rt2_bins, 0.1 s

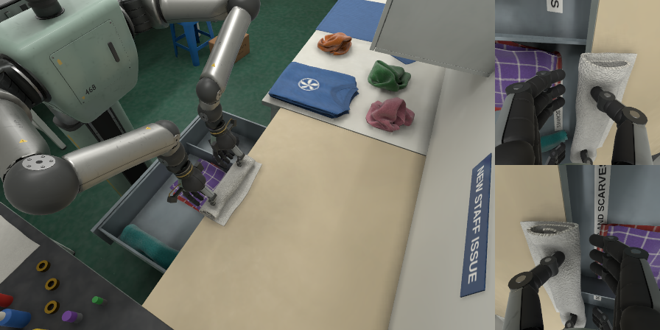R 469 -69 806, 28 3 -96, -96 1 -28, 35, tips 0 -27 145, 23 25 147, 0 25 146, -23 25 147. L 467 110 805, 27 -2 -96, 96 0 27, 36, tips 0 28 145, 23 -26 147, 0 -25 146, -23 -25 147. Base. Camera 832 -359 1592, -32 49 -81, 87 49 -4

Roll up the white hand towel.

0 128 128 127 128 119 129 186 128 128 128 128 128 128 128 128 128 128 128 128 127 128 127 127 120 130 186 128 128 128 128 128 128 128 128 128 128 128 128 128 128 128
